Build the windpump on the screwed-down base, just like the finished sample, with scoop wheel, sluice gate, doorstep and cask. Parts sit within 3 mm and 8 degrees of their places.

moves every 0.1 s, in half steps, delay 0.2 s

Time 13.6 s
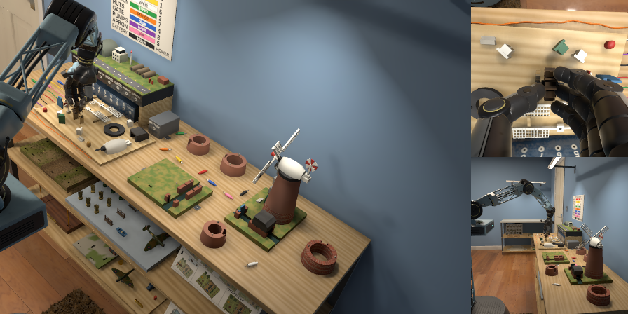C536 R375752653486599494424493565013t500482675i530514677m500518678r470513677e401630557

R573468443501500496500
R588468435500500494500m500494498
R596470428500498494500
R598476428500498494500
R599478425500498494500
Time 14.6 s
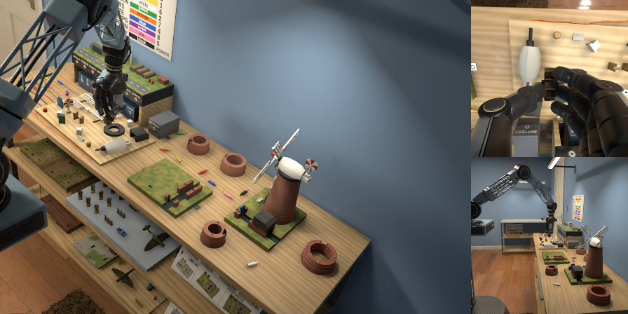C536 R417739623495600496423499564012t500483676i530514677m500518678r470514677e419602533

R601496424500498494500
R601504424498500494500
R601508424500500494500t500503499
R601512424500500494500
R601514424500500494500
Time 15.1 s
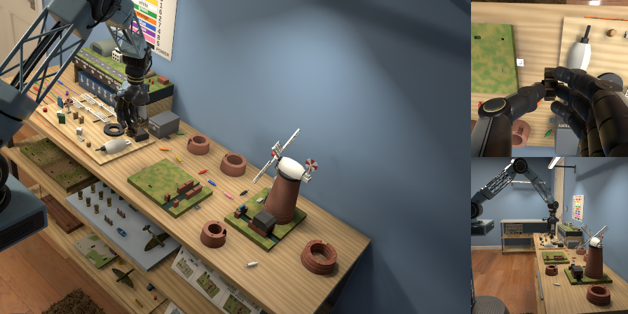C536 R443737603500600497423502563012t500483676i530514677m500518678r470513677e428594520

R601518426500500494500
R601522424502498493500
R601522424502498493500
R599524425500500494500
R596528428500500494500
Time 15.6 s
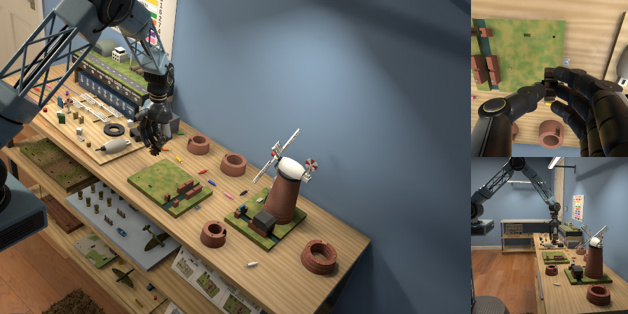C536 R469741584505600498423506563012t500482676i530514677m500518678r470513677e437592510

R593534432500500494500
R584534437502500493500
R569534448
R552532461501498496500
R535532473
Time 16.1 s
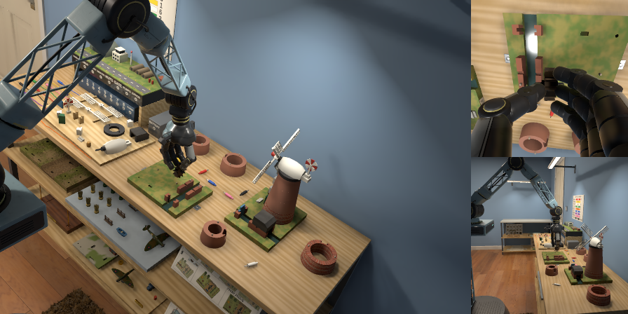C536 R493748566510599498423509563012t500482676i530514677m500518678r470513677e447594502

R520526485
R507518495
R502512499
R500508500
R500506500
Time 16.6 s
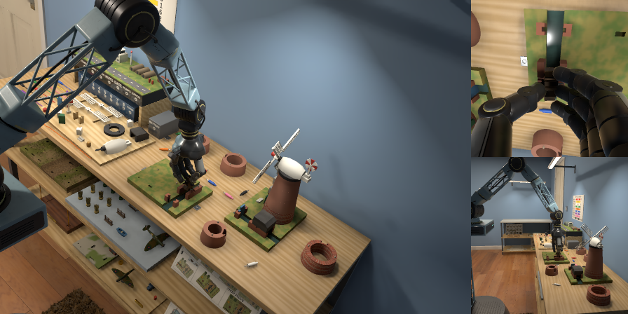C536 R502754560512599499422510562012t500482676i530514677m500518678r470513677e453598501

hold
hold
hold
R500504500
R501508502
R503512503500498500500
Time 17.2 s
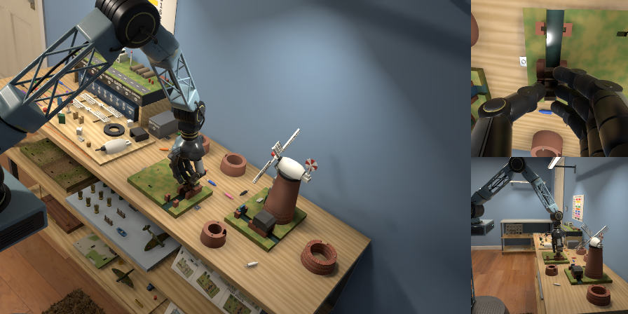C536 R502755560512599499422510562012t500482676i530514677m500518678r470513677e453599502

R503514503
R501514504500498500500
R497512503
R497508503503500501500
R498506501503500503500
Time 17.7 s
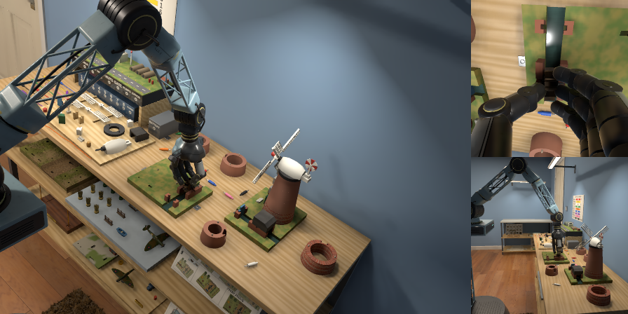C536 R502758561512599499422510561012t500482676i530514677m500518678r470513677e454601503

R501504497505500507500
R501506497507500508500
R503506497507500508500
R503508497508500510500
R506508498508500512500
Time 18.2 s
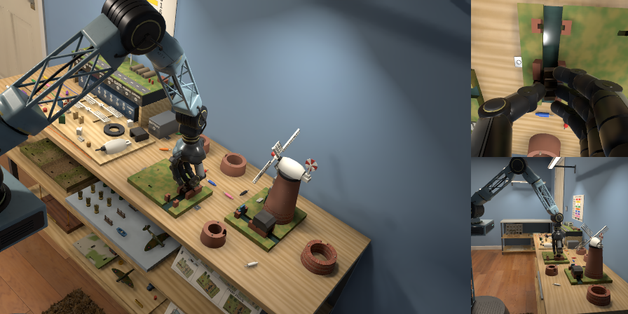C536 R502759561508600502421506561012t500482676i530514677m500518678r470514677e457602499

R507510495508500512500
R505510496507500508500
R503508497506500506500t500502499i500501500m500496499r500501501
hold
hold
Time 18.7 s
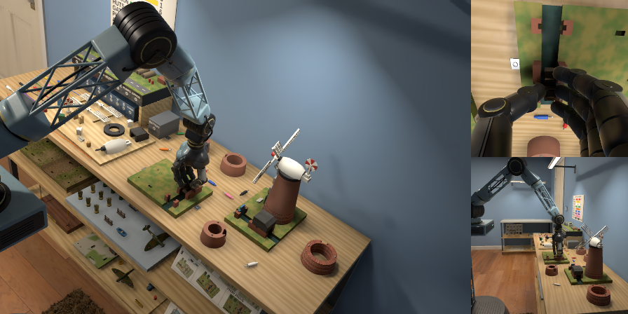C536 R503761560500600508421495561012t500482676i530513677m500518678r470514677e465605491

hold
hold
hold
Rt500501500m500498500
Rt500499500m500499500
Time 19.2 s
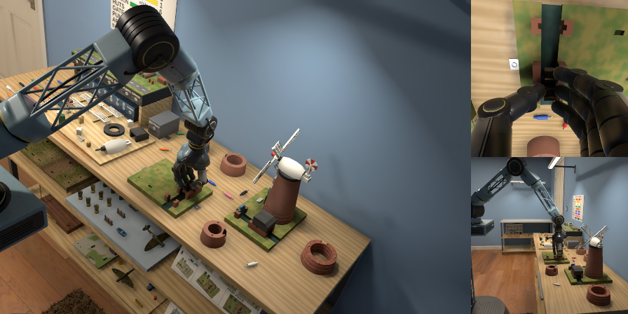C536 R503761560499600510421493561013t500482676i530514677m500518678r470515678e467606489

Rm500501500r500501500
Rt500499500i500501500
Rt500499500i500502500m500502500r500502500
Rt500498500i500503500r500502500
Rt500495500i500506500m500505500r500506500
Rt500492500i500509500m500507499r500510500
Rt500489500i500512501m500510499r500512500
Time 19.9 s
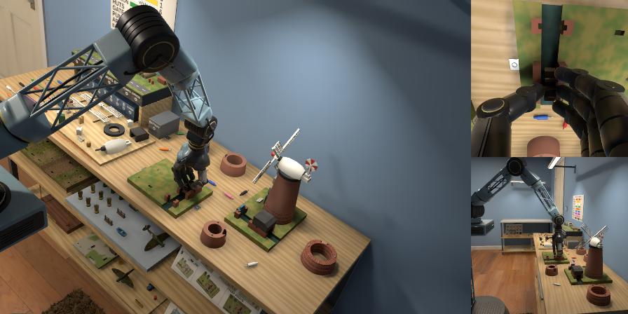C536 R503761560499600510421493561017t500480676i530516677m500520679r470517678e467606489

Rt500488500i500513501m500511500r500513500
Rt500487500i500513501m500512500r500512500
Rt500487500i500513500m500511500r500512500
Rt500487500i500512500m500512500r500512500
Rt500488500i500511500m500511500r500511500
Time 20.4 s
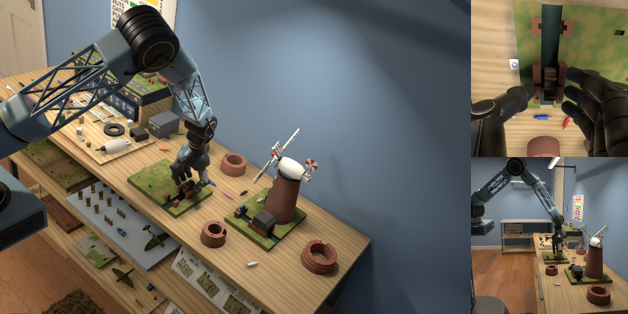C536 R503761560499600510421493561046t500465676i530533678m500535678r470533678e467606489

Ri500508500m500507500r500508500
hold
hold
hold
hold
hold
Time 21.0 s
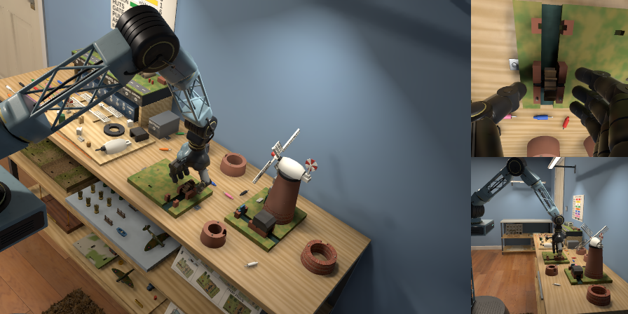C536 R503761560499600510421493561071t500452676i530546678m500546678r470546678e467606489

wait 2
R500496500
R500490500
R497480503
R493470509
R485462522500502500500
R473458537498502501500
R458460555498504501500
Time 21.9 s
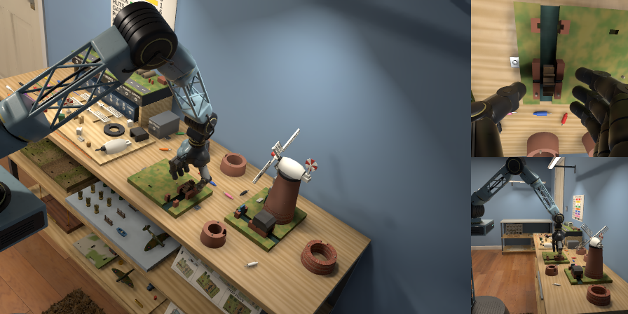C536 R503757561499600510421493561071t500452676i530546678m500546678r470546678e465603488

R445464572498504501500
R432472585496504501500
R427478595496504501500
R422488599498506501500
R423492601498506501500
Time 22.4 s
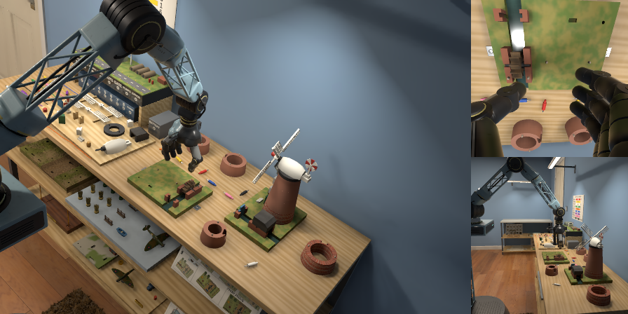C536 R491746576498600508423493564071t500452676i530546678m500546678r470546678e456599496

R421496600498506501500
R421500602498506501500
R421508600498506501500
R422516599498506501500
R424522599498504501500
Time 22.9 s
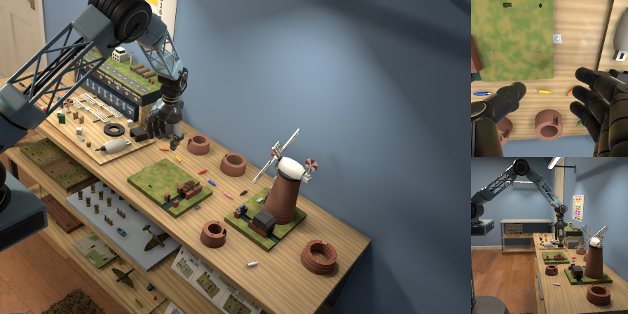C536 R471744601498600506427495568071t500452676i530546678m500546678r470546678e445602514

R424526599498504501500
R427530593498504501500
R432534585500506500500
R446536570500504500500
R460534554500504500500
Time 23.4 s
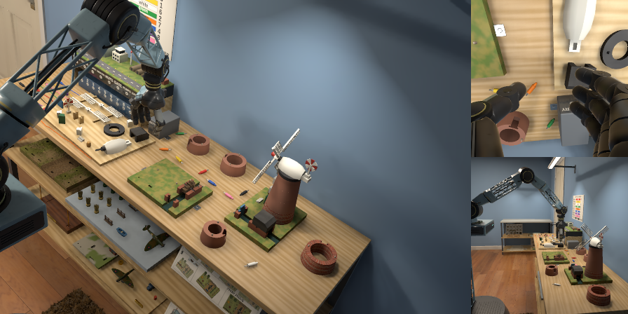C536 R451749626497600503430496571071t500452676i530546678m500546678r470546678e435613533

R473530537
R482524521
R493518509
R499512503
hold
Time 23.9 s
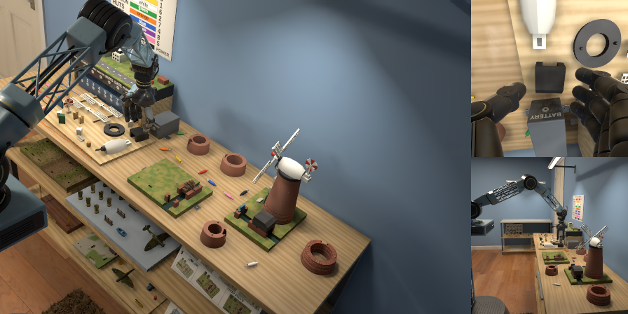C536 R441757639497600502432497574071t500452676i530546678m500546678r470546678e429624543

hold
hold
R500506500
R500510500
R500518500
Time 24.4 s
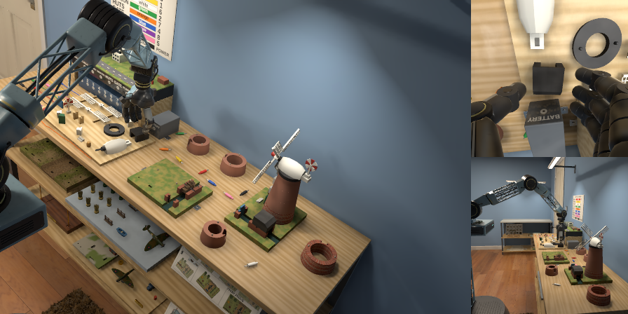C536 R441758639497600503432496573071t500452676i530546678m500546678r470546678e429624544

R500522500
R503528501
R503532501
R502532499
R500528500498500501500
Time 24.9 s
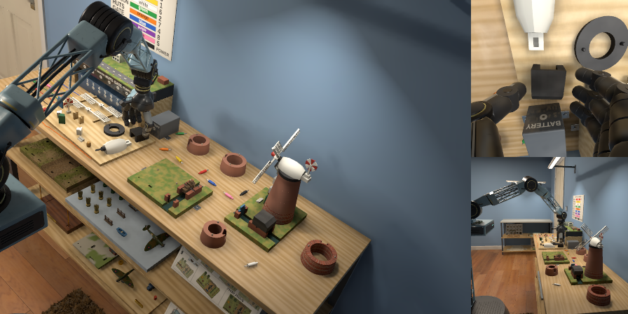C536 R441763640497600503432496573071t500452676i530546678m500546678r470546678e430627545

R502518499
R502512499
R502508499
R500504500
hold
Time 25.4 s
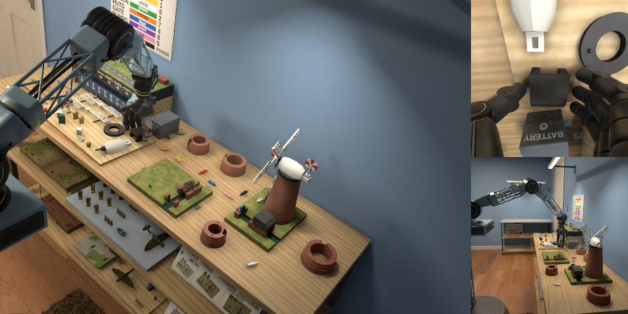C536 R441768639497600502432497573071t500452676i530546678m500546678r470546678e430631547

hold
Rt500502500i500498500m500498500r500498500
Rt500505500i500495500m500495500r500495500
Rt500509500i500491500m500491500r500491500
Rt500510500i500490500m500490500r500490500
Rt500508499i500496500m500496500r500496500
Rt500501500
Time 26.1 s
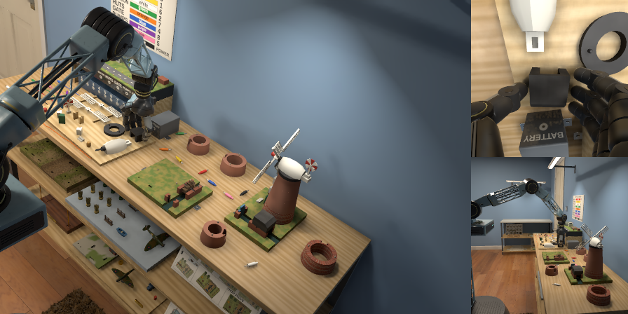C536 R441768640497600502432497573064t500455676i530542678m500542678r470542678e430631547

Rt500501500i500499500m500499500r500499500
Rt500509498i500494499m500494499r500495499
Rt500517496i500490498m500490498r500491498
Rt500522494i500489498m500488498r500489498
Rt500519495m500490498r500490498
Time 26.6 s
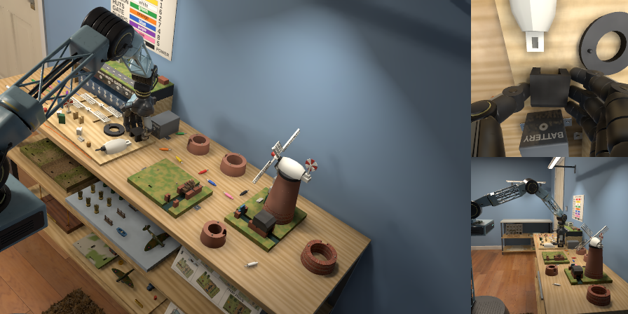C536 R441768640497600502432497573052t500461676i530537678m500537678r470537678e430631547

Rt500517496
Rt500516496i500491498m500491498r500491498
Rt500515497i500492499r500492499
Rt500514497m500492499
Rt500513497i500493499r500493499
R500498500m500493499
R500494500t500512497
R500486500r500494499
R500478500
R500472500
R500470500
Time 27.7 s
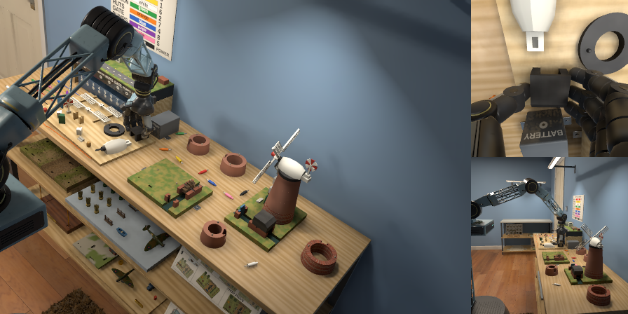C536 R441767640497600502432497573051t500462676i530536678m500536678r470536678e430630546

R500474500
R500482500
R500492500
hold
hold
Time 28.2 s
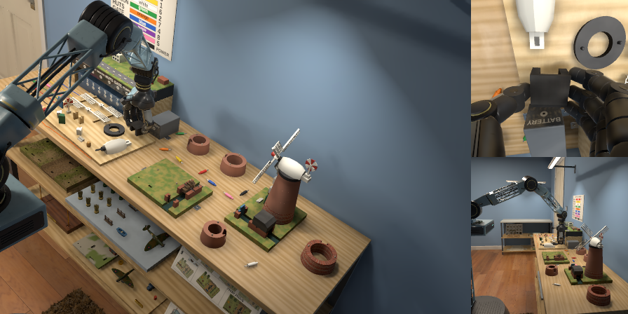C536 R441760640497600502432497573051t500462676i530536678m500536678r470536678e430626545

R504494492
R511488483500498500500
R524478471
R534474458500498500500
R548466443500496500500
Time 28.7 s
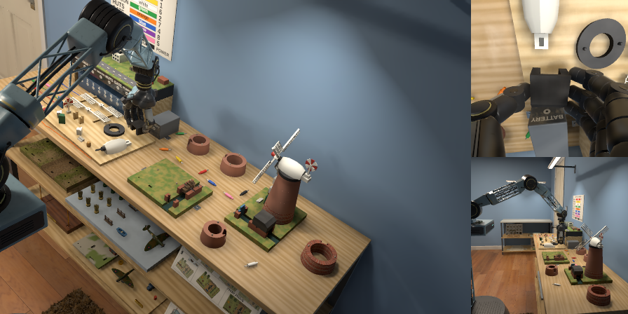C536 R443757637497600502432497573051t500462676i530536678m500536678r470536678e430624543

R558462429
R566462417500496500500
R571468412498494501500
R574472408498494501500
R576480408499494503500
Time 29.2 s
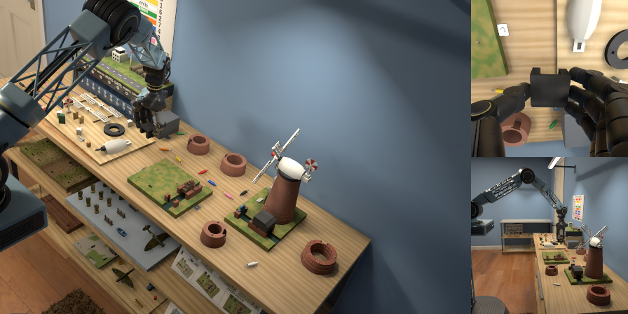C536 R456748621498600503429496571051t500462676i530536678m500536678r470536678e437612531

R575486406501494502500
R577494405
R577500405498496501500
R577508405498494501500
R577512405498494501500
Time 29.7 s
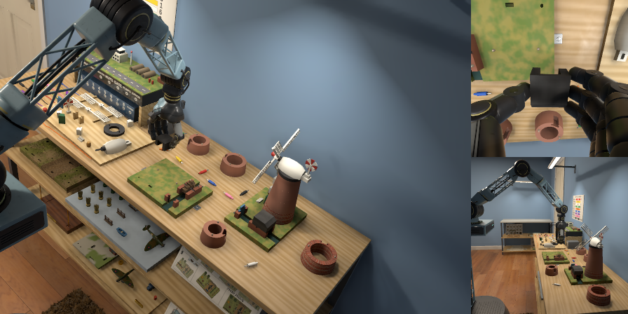C536 R476744597497600503426496567051t500462676i530536678m500536678r470536678e447603514

R575516406498496501500
R571520412500496500500
R566524417500496500500
R556524430500496500500
R544524444
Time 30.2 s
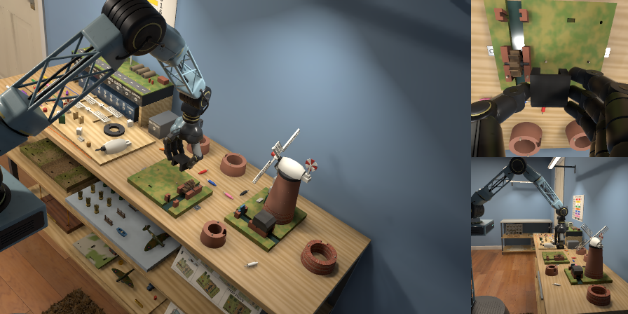C536 R495748573496600502423495563051t500462676i530536678m500536678r470536678e457601499

R530524464499498498500
R519522476
R509518488
R504514494
R500510500
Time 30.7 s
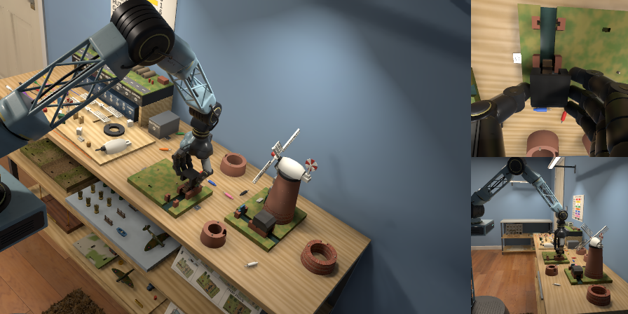C536 R504753562496600502422496562051t500462676i530536678m500536678r470536678e463604492

hold
R500504500
hold
hold
hold
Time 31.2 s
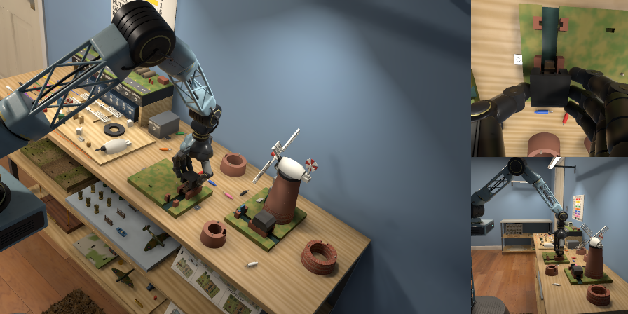C536 R504755562497600502422496562051t500462676i530536678m500536678r470536678e464605493

R500502500
R500504500500498500500
R500508500
R498512501
R498514501502500499500
R499514503
R500512500
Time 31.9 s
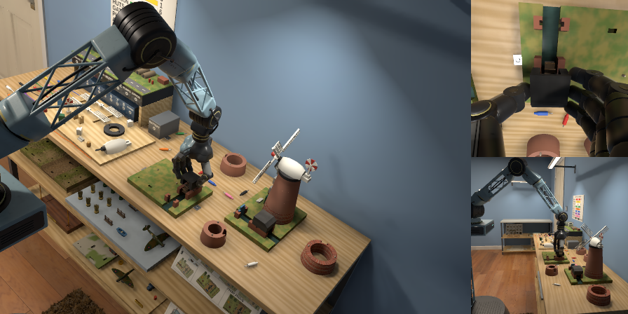C536 R504756562497600502421496561051t500462676i530536678m500536678r470536678e464605493

R500512500
R500512500t500511498
R500510500
R500510500
R500508500
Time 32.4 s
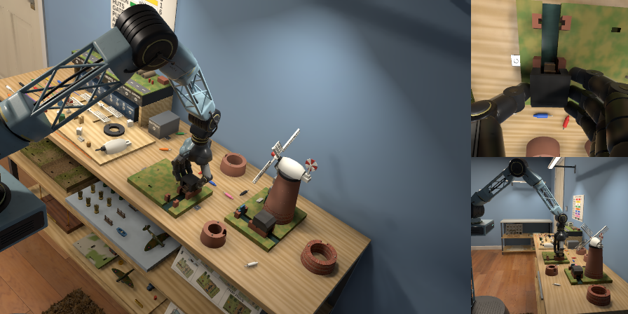C536 R504759562497600503421496561051t500462676i530536678m500536678r470536678e465607494

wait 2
Rt500508498i500495499m500495499r500495499
Rt500503500i500498500m500498500r500498500
Rt500499500i500501500m500501500r500501500
hold
Rt500499500i500501500m500501500r500501500
Ri500501500m500501500r500501500
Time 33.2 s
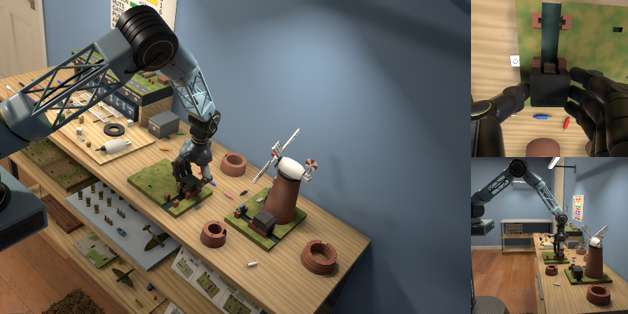C536 R504760562497600503421496561054t500460676i530537678m500537678r470537678e466607494

Rt500497500i500503500m500503500r500503500
Rt500494500i500506500m500506500r500506500
Rt500494500r500505500
Rt500496500
hold
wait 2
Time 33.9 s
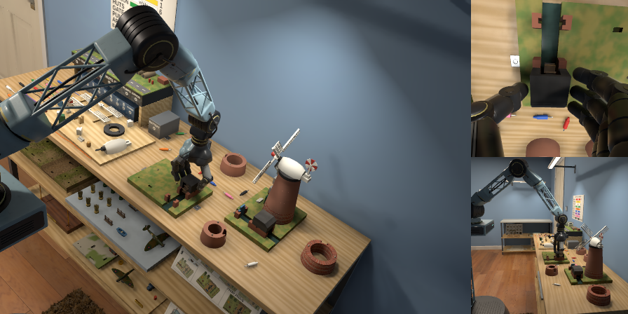C536 R504760562497600503421496561066t500454676i530543678m500543678r470543678e466608494

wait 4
R500498500
R500492500
R500482500
R500474500
R500468500
R500468500
R500474500
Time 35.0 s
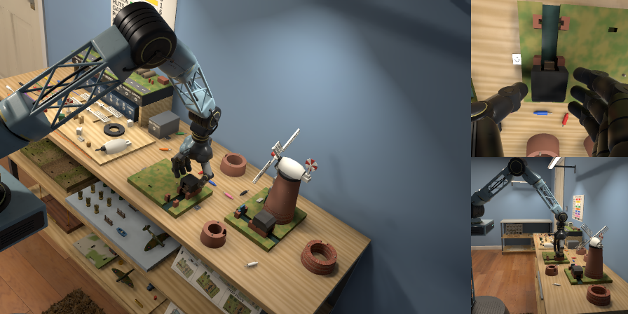C536 R504755562497600503421496561066t500454676i530543678m500543678r470543678e465605493

R500482500
hold
R500498500
hold
hold
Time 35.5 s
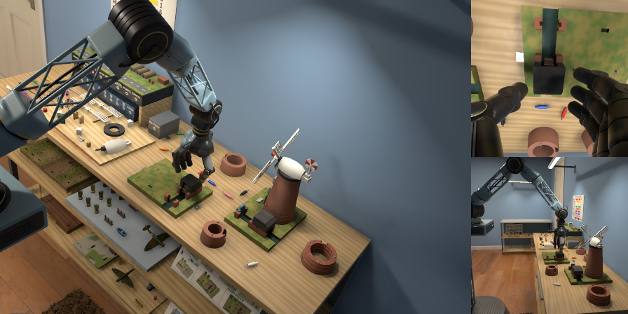C536 R504750562497600503421496561066t500454676i530543678m500543678r470543678e462602491

R491498505500502500500t500504500i500496500m500496500r500497500
R479492514500506500500t500507500i500493500m500493500r500493500
R463486528500512500500t500510500i500490500m500490500r500490500
R447482538500516500500t500512500i500489500m500488500r500488500
R429478550501520502500t500512500i500488500m500488500r500488500
R413474560501524502500t500512500i500488500m500488500r500488500
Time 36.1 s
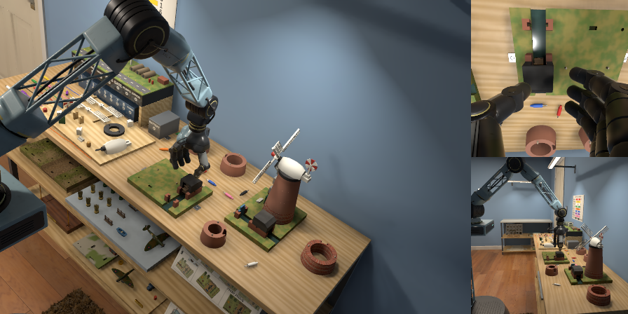C536 R499747566497600503425496566052t500461676i530536678m500536678r470536678e460600492

R404474570501528502500t500503499i500498499m500498499r500499499
R399478574500530500500t500512496i500493498m500493498r500494498
R397482574500530500500t500502500i500497500m500497500r500498500
R397482574501530502500t500503501r500497501
R397484574503530501500t500498501i500501500m500501500r500502501
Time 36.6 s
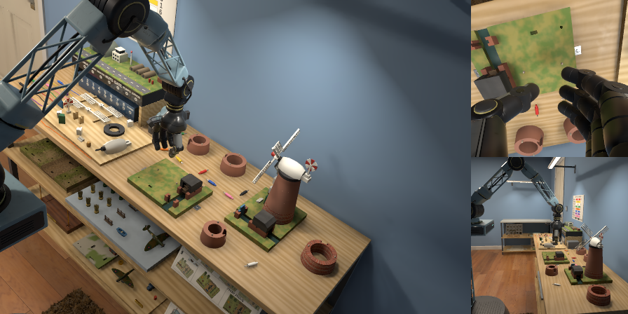C536 R476741582497600504442495581026t500475674i530524677m500524677r470525677e446594503

R397486574503530501500t500511497i500494498m500494498r500495499
R395488575502528499500t500501500i500499500m500499500r500499500
R395488575500528500500t500504499i500498500m500498500r500498499
R397490574501530502500t500508497i500496499m500495499r500495498
R397492574503530501500t500497502i500501501m500501501r500500501
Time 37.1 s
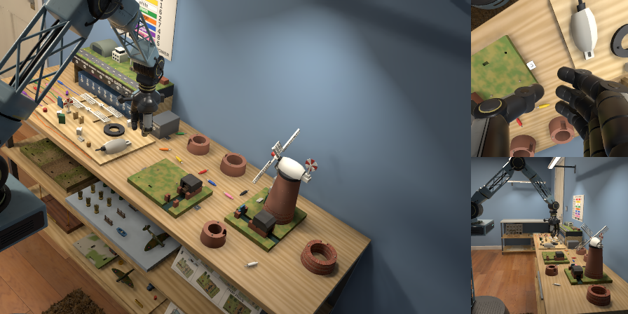C536 R449737601498600506466494594018t500479674i530520677m500520677r470521678e429591515

R397496574502530499500t500496502m500502501r500501501
R392498574502528499500
R393500576502528499500
R397502574502530499500
R397502574503530501500
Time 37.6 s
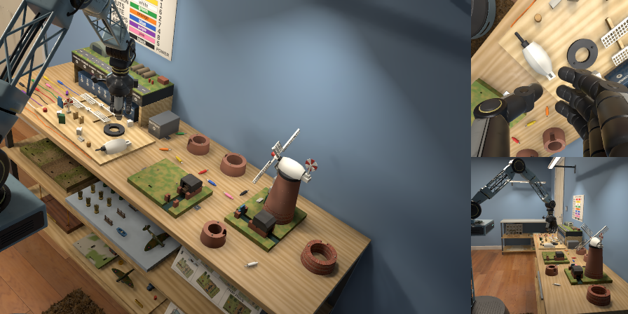C536 R422735621500600507491493599020t500477676i530521678m500521678r470521678e411593528

R395502575503530501500
R395502575502528499500
R395502575502528499500
R395506575502530499500
R397512574502530499500
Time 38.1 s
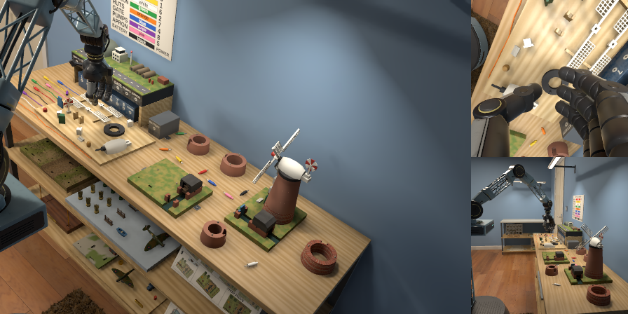C536 R395735640502600508518492598021t500477676i530521678m500521678r470521678e392600539

R397518574502530499500
R399526574502528499500
R402534572504528499500
R404544570504528499500
R412552563504528499500
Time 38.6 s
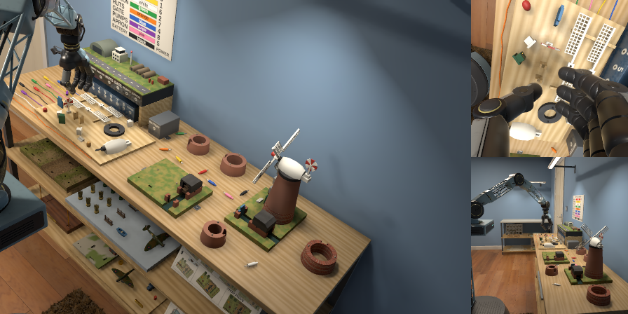C536 R368739659504600507543492590021t500477676i530521678m500521678r470521678e373614551

R424556554502526499500
R443552543503520501500
R458546532503514501500
R475536519504508499500
R486526509502504499500
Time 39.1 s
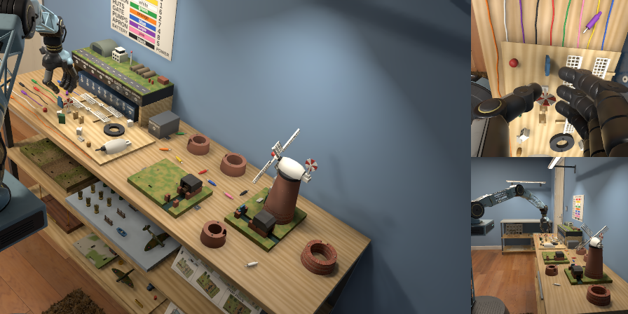C536 R349751673506600507562491578021t500477676i530521678m500521678r470521678e358638561

R495516504
R501508502
hold
hold
hold
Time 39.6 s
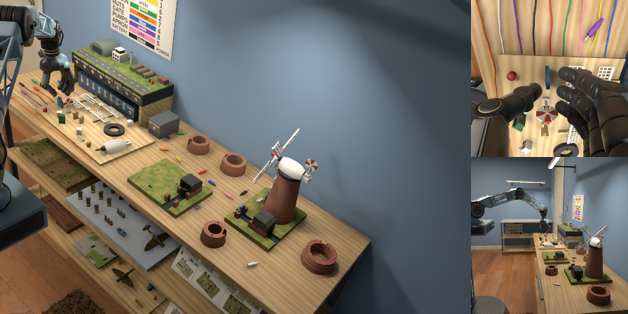C536 R346756675507599507564490576021t500477676i530521678m500521678r470521678e355645563

R502506499
R502510499
R502518499
R503524501
R503528501
R503528501502502499500
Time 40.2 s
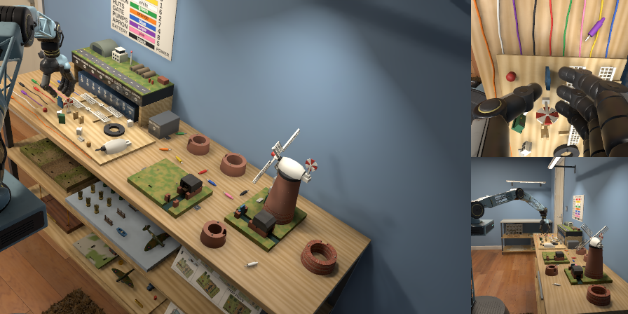C536 R346757675507599508564490576021t500477676i530521678m500521678r470521678e356646564

R502520499
R502514499
hold
hold
hold
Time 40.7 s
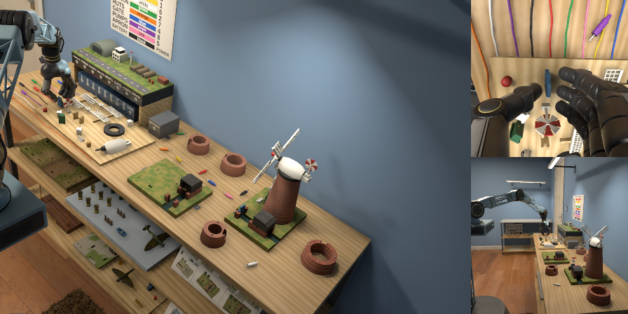C536 R346763675507599508564489576021t500477676i530521678m500521678r470521678e355649564

hold
Rt500503500i500496500m500496500r500497500
Rt500505500i500494500m500495500r500496500
Rm500495500r500496500
Rt500505500i500494500m500495500r500495500
Rt500505500i500494500m500495500r500495500
Rt500505500i500494500m500495500
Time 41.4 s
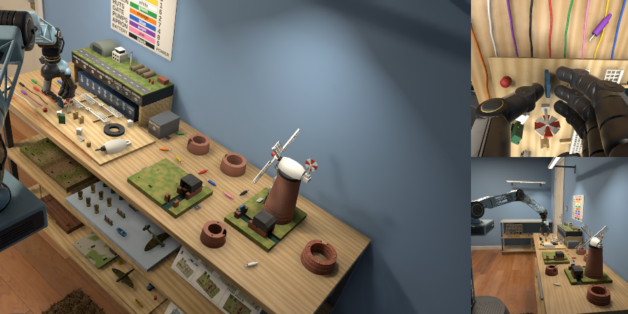C536 R347763675507599508564489576014t500480676i530517678m500517678r470518678e355649565

Rt500505500i500494500m500494500r500495500
Rt500505500i500495500m500494500r500495500
Rt500499500m500499500r500495500
Rt500499500m500500499r500495500
Rt500507497i500497498m500494497r500498499
